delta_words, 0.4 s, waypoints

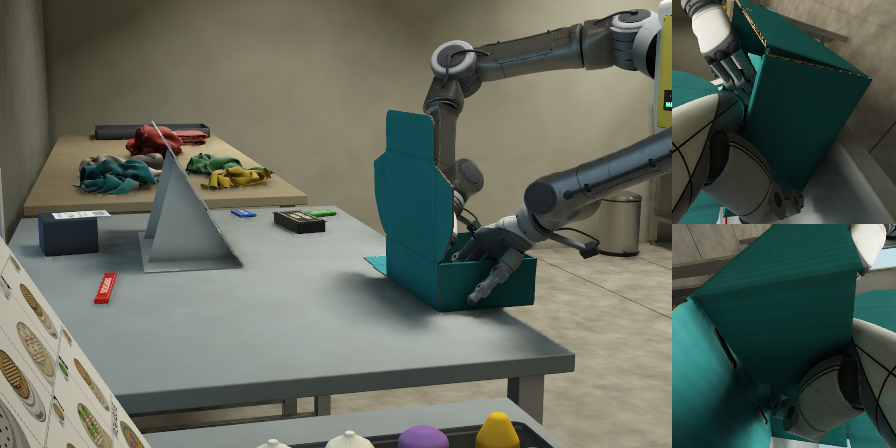R 140 383 1654, -69 69 -21, 20 -9 -98, 0, tips 19 49 130, 23 64 134, 6 61 133, -11 63 131. L 218 374 1429, -59 79 -17, 27 0 -96, 24, tips 15 -31 134, 25 -71 135, 7 -71 135, -12 -72 131. Base. Camera 1182, 0 18 98, 100 0 0

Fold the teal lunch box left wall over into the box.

R left 1 down 12 away 2 tipleft 1t500514494i500488496m501498499r500500500 L left 3 up 2 near 3 tipaway 3 tipright 11 open 5t500501500i500499500m500499500r500499500 B500500500
